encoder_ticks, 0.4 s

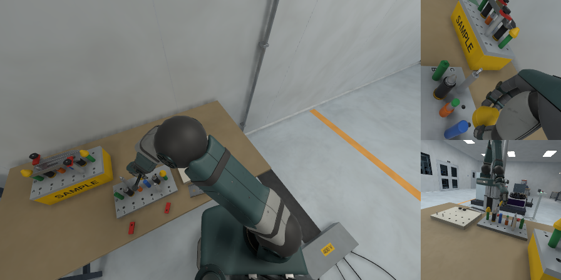R joints -62 43 106 -6 0, 322 523 169, 0 0 -100, 47 88 0, 27, tips 15 26 124, 24 67 125, 6 68 125. Torso joints 776. Base. Head 0 54. Camera 13 173 898, 59 0 -81, 0 -100 0
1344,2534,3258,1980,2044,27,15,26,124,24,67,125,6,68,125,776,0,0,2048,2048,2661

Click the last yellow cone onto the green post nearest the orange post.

1260,2632,3072,2065,2047,12,18,57,112,22,51,120,5,51,118,775,0,0,2048,2048,2661
